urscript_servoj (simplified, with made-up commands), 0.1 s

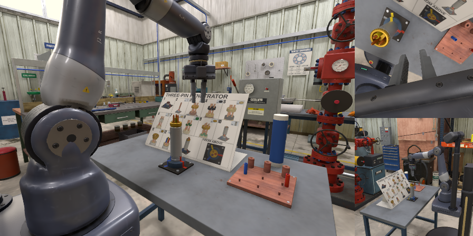R joints 5 20 80 0 80 128, 484 -40 276, 0 -1 -100, 73 -69 1, 23. Torso joints 421. Base. Camera -39 -364 319, 76 62 -18, 63 -78 -1
servoj([0.0934, 0.3574, 1.3907, -0.0051, 1.3898, 2.2347])
rq_move(201)
set_torso([0.421])
set_base([0.000, 0.000, 0.0000])

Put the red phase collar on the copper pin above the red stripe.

servoj([0.2086, 0.4191, 1.3643, -0.0043, 1.3552, 2.0584])
set_base([0.000, 0.000, -0.0004])
